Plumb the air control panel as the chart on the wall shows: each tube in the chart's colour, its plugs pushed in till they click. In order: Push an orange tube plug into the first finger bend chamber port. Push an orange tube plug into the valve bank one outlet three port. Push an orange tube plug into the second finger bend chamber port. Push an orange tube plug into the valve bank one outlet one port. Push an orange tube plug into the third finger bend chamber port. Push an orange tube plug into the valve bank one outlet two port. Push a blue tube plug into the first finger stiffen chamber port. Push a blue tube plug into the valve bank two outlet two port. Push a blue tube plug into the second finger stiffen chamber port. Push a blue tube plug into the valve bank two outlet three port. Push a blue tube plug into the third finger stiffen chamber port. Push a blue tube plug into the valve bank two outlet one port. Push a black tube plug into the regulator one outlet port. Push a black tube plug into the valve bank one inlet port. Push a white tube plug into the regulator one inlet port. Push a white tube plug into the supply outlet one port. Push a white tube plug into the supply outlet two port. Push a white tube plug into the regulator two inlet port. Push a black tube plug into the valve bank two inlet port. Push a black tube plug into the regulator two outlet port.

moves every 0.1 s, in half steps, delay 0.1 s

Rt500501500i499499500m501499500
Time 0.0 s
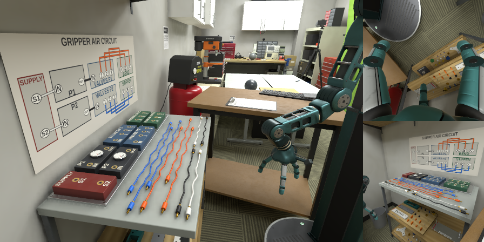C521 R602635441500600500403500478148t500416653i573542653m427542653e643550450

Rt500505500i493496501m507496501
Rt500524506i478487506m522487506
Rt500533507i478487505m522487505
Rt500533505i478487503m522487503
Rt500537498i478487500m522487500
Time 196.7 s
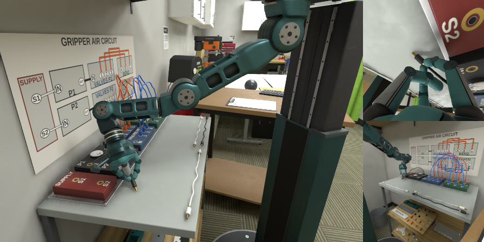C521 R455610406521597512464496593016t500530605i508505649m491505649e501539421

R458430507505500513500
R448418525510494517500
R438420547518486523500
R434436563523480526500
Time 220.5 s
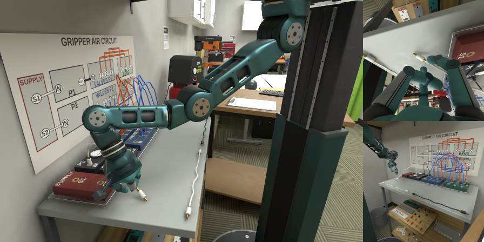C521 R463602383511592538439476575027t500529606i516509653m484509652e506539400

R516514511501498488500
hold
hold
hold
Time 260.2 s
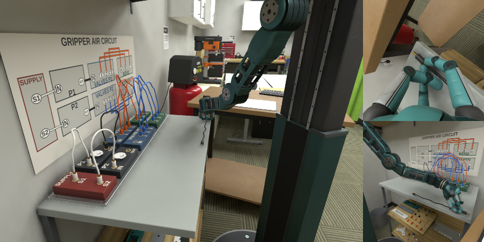C521 R539615573510581558486559421018t500529606i510506651m491505651e554551471

Ri489495494m510495494
Ri489495494
hold
hold
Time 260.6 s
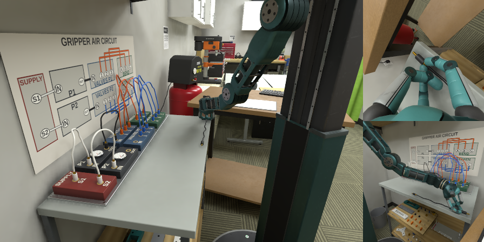C521 R539615573511581558486559421018t500529606i510506651m490506651e554551471

hold
R508476496500504503500
R516456487499508504500
R528458456495512514500
R533470425490514525500
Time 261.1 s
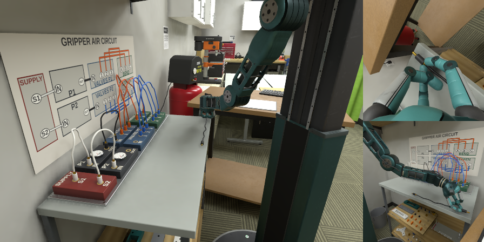C521 R541610571511581557481558421018t500530606i510506651m490506651e558555464

R528478400485514531500
R520482387483514532500
R508486381479514534500
R493484381474516533500
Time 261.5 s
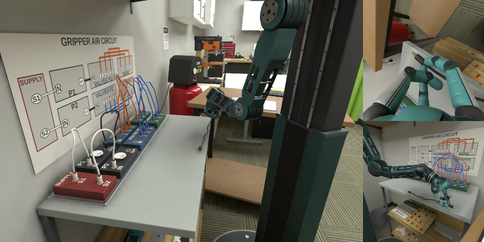C521 R546605550497588548462543418018t500529606i510506651m490506651e567563445

R479482383472516534500
R471482385470516535500
R461486388468516536500
R455488390466514535500
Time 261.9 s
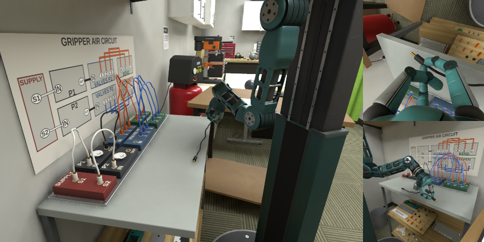C521 R541601525478592532445515418018t500530606i510506651m490506651e571565433

R445490393468514536500
R437492398468514539500
R431494403467514540500
R425494408469514541500
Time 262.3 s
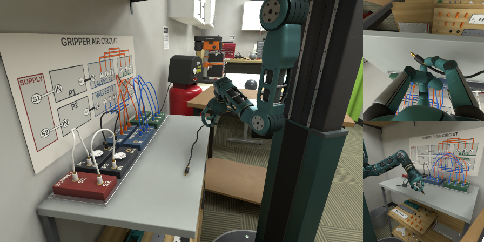C521 R528599502456589514438482424018t500530606i510506651m490506651e575565426

R416496414470514540500
R409500421472514539500
R404502428474514538500
R402504431475516536500
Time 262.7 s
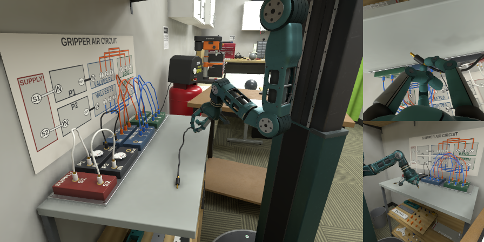C521 R510598484433575503441450436018t500530606i510506651m490505651e579565422

R397506438474518533500
R394508443474518530500
R387504453471520528500
R383500465467522523500
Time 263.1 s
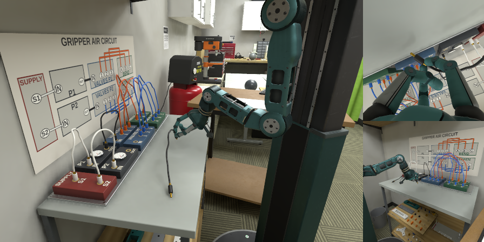C521 R488598470418558500449427454018t500530606i510506651m490506651e578565425

R380494487463524518500
R380486511462524512500
R388482527465520505500
R402482536470516501500
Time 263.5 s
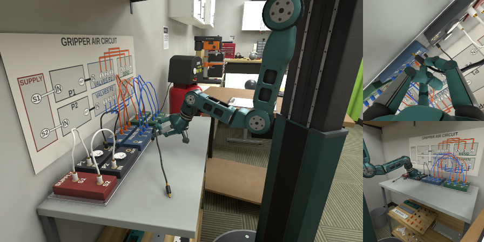C521 R463596469412548501453413483018t500529606i510506650m490506651e560564436

R425494531480510501500
R449506521488506499500
R473510508
R489506502
